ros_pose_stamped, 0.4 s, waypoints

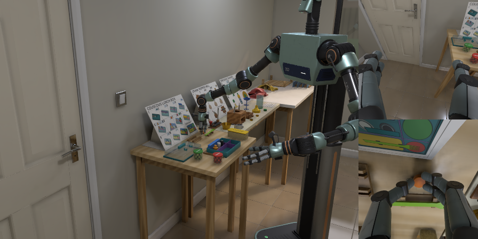R 420 -596 868, -3 -3 -100, -64 -77 4, 13, tips 0 -16 145, 12 14 147, -12 15 146. L 560 312 1082, 75 -58 -32, -62 -78 -4, 126, tips 0 75 145, 12 -74 147, -12 -74 147. Base. Camera 1244 1481 1661, -29 -91 -30, -95 30 -1
right_pose: {position: {x: 0.4197, y: -0.5960, z: 0.8678}, orientation: {x: 0.941, y: -0.339, z: -0.008, w: 0.017}}
right_gripper: {position: 0.0131}
right_thumb: {thumb_x: 0.0000, thumb_y: -0.0156, thumb_z: 0.1449}
right_index: {index_x: 0.0115, index_y: 0.0136, index_z: 0.1465}
right_middle: {middle_x: -0.0115, middle_y: 0.0155, middle_z: 0.1465}
left_pose: {position: {x: 0.5602, y: 0.3118, z: 1.0820}, orientation: {x: 0.764, y: -0.277, z: 0.556, w: 0.177}}
left_gripper: {position: 0.1261}
left_thumb: {thumb_x: 0.0000, thumb_y: 0.0751, thumb_z: 0.1454}
left_index: {index_x: 0.0115, index_y: -0.0741, index_z: 0.1465}
left_middle: {middle_x: -0.0115, middle_y: -0.0741, middle_z: 0.1465}
base: {forward: 0.0000, left: 0.0000, turn_left: 0.000}

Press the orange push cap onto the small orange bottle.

right_pose: {position: {x: 0.4195, y: -0.5960, z: 0.8712}, orientation: {x: 0.941, y: -0.338, z: -0.008, w: 0.017}}
right_gripper: {position: 0.0000}
right_thumb: {thumb_x: 0.0000, thumb_y: 0.0095, thumb_z: 0.1319}
right_index: {index_x: 0.0115, index_y: -0.0064, index_z: 0.1373}
right_middle: {middle_x: -0.0115, middle_y: -0.0038, middle_z: 0.1378}
left_pose: {position: {x: 0.5602, y: 0.3116, z: 1.0821}, orientation: {x: 0.763, y: -0.277, z: 0.556, w: 0.176}}
base: {forward: 0.0001, left: 0.0001, turn_left: 0.000}
